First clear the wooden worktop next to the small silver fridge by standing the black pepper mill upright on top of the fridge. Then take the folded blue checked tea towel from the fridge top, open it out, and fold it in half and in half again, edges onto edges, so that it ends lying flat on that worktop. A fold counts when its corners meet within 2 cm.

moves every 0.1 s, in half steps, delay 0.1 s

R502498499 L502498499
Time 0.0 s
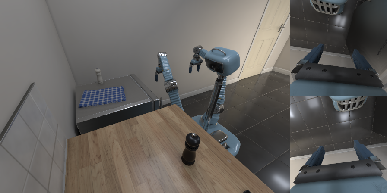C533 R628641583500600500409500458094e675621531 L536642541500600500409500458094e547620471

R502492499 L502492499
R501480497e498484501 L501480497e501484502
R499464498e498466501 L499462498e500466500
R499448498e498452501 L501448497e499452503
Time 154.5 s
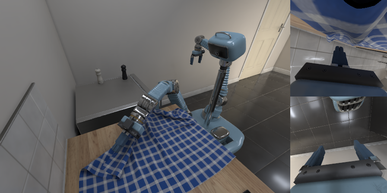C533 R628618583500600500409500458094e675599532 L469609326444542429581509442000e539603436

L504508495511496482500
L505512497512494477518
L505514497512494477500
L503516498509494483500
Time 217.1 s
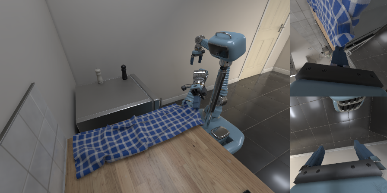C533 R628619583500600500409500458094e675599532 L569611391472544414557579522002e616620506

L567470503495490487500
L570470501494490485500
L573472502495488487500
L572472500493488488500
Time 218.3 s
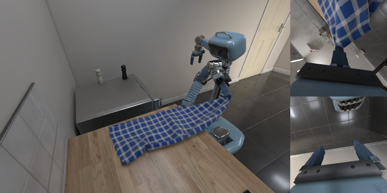C533 R628619583500600500409500458094e675599532 L608595394500537407571566526002e617624509

hold
L499498498500498500500
hold
hold
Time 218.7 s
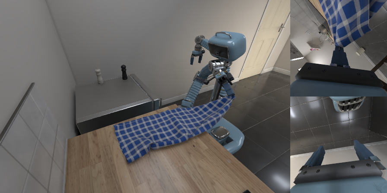C533 R628619583500600500409500458094e675599532 L611594394503535406572564526002e616624510

hold
hold
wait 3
L481502490503502501500
L458504483506504499500
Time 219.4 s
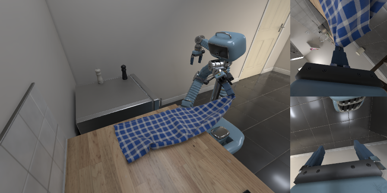C533 R628619583500600500409500458094e675599532 L611594394503535406572565527002e616624510

L428510472511508498500
L408512465515510498500
L391516464517514497500
L384518463519516493500
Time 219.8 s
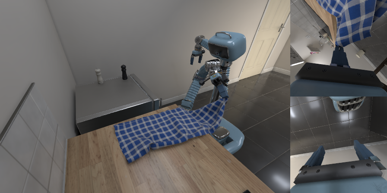C533 R628619583500600500409500458094e675599532 L600596390499541409573563527002e613619506

L382518464520518491500
L383518466522520487500
L384520468524520486500
L382522469525520483500
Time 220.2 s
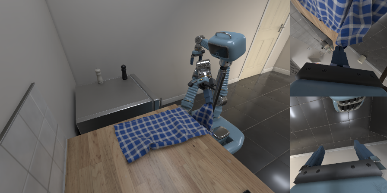C533 R628619583500600500409500458094e675599532 L577599384492553416580554527002e607609496

L387526468524520482500
L389530467522520478500
L394538464520516475500
L396544463518514471500
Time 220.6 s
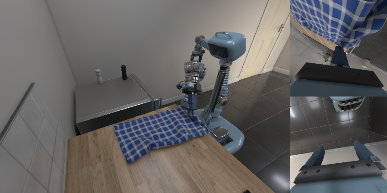C533 R628619583500600500409500458094e675599532 L555604378490567427589539524002e598600482

L404548466517512469500
L416546470514512473500
L442542476510508481500
L466536485504504491500
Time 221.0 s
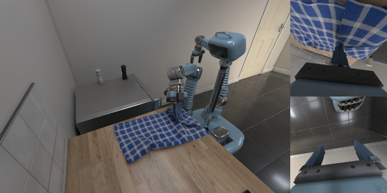C533 R628619583500600500409500458094e675599532 L537613372498576436596519519002e584594469

L489522493
L495510496
L487506489
L473506481
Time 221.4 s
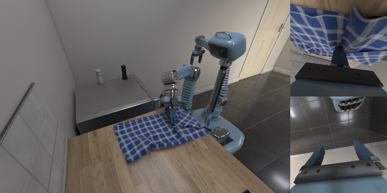C533 R628619583500600500409500458094e675599532 L532618370500577436597514518002e581593467

L460506475
L456506472
L455506470
L457506469
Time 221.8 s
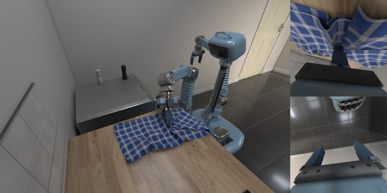C533 R628619583500600500409500458094e675599532 L526618367501577437597514518002e575593462

L459504473
L465504476
L477504484
hold
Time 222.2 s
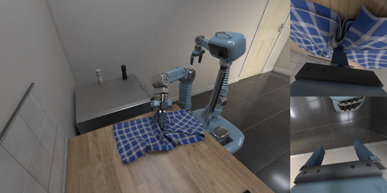C533 R628619583500600500409500458094e675599532 L518618362501577437597514518002e568593457

hold
hold
hold
hold
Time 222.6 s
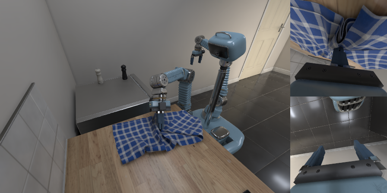C533 R628619583500600500409500458094e675599532 L517618362501577437597514518002e568593456

hold
hold
hold
hold
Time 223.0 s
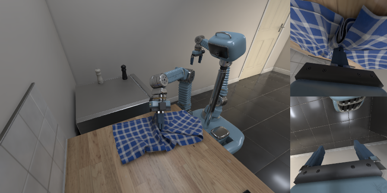C533 R628619583500600500409500458094e675599532 L517618362501577437597514518002e568593456

hold
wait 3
L505500497501500502512
L512494497503500501528
L520490498
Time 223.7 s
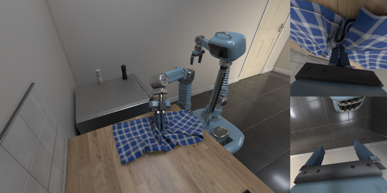C533 R628619583500600500409500458094e675599532 L517617362500577437597514518016e568593456

L521484500500500500514
L512470500499506498500
L499458498500512496514
L483448494500522493500
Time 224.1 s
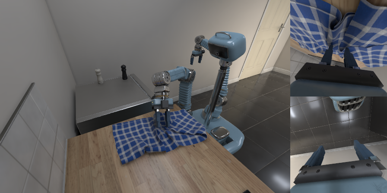C533 R628619583500600500409500458094e675599532 L520614362500578437598513516044e569593457

L471444489501528490511
L453454483499534491500
L437474479499536491510
L425490474498538492500
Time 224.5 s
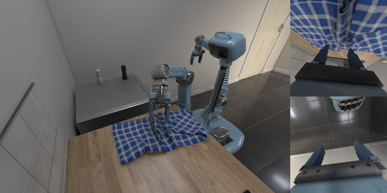C533 R628619583500600500409500458094e675599532 L513605360492578438600507497069e565593451

L422496473498538492508
L425498474499536494500
L431496477499534494504
L448496482498526497500
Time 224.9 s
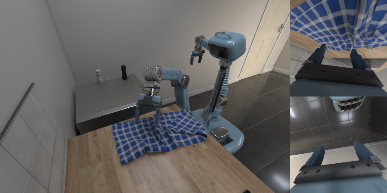C533 R628619583500600500409500458094e675599532 L498604355482579441596502472084e556596444

L462500487499520498500
L471512489500514500500
L471528489500514500506
L465548488498518501500
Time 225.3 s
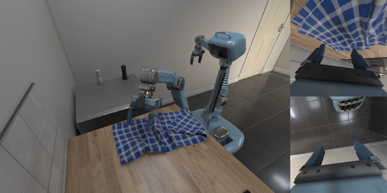C533 R628618583500600500409500458094e675599532 L489607352475579444591500459090e548598440

L462560487498520501500
L472554491500516500500
L485542495
L497520499
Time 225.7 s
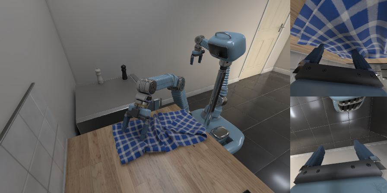C533 R628618583500600500409500458094e675599532 L483617351469579446587500450090e548598440

L501506497498500501500
L490504487497500502500
L479502475493498504500
L467502463490498506500
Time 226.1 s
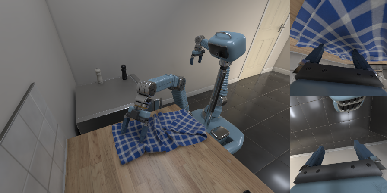C533 R628619583500600500409500458094e675599532 L482618350468577445586500449090e549598441

L463502459488496507500
L462502458486496508500
L461502456486496508500
L465502460486498508500
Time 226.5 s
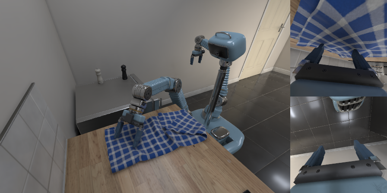C533 R628619583500600500409500458094e675599532 L475618343466571438587500451090e543600439

L471502466490498506500
L484502480493498504500
L493500488
L502492499
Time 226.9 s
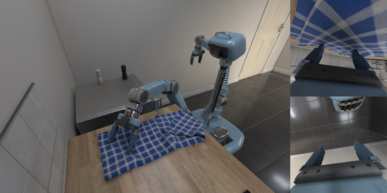C533 R628619583500600500409500458094e675599532 L470618338464565433588500453090e538603437

L506480503
L509462508
L513452511
L513456511
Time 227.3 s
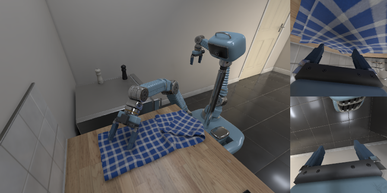C533 R628618583500600500409500458094e675599532 L471614339464565433588500453090e538603437

L509466508
L507480505
hold
hold
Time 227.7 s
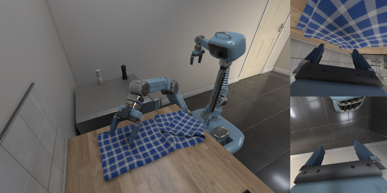C533 R628618583500600500409500458094e675599532 L472608340464565433588500453090e538603436

hold
hold
L502496499
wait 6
L490496503496504498495
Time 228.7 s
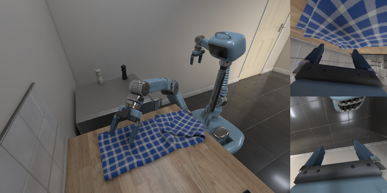C533 R628618583500600500409500458094e675599532 L472608340464565433588500453090e538603436

L477494509492510493483
L459494517486516487500
L446492522482522485487
L436490525478524483500
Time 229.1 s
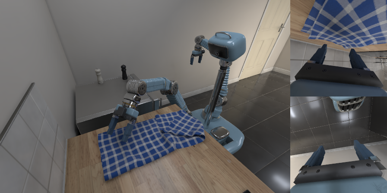C533 R628618583500600500409500458094e675599532 L467608342463563432584492447066e537604437

L433490527478526483487
L429490529477526481500
L431490528477526481488
L433498527478526483500
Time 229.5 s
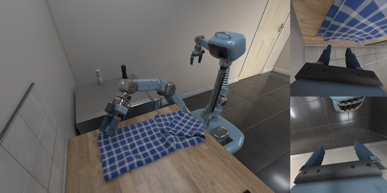C533 R628618583500600500409500458094e675599532 L453607348459558430572473436040e533606437

L442506524480524486500
L462524515485516490500
L485538506
L503538494
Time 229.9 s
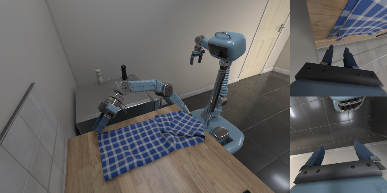C533 R628619583500600500409500458094e675599532 L443610352454553429560459431034e529608438

L514524485
L519510477
L520500475
L520492475
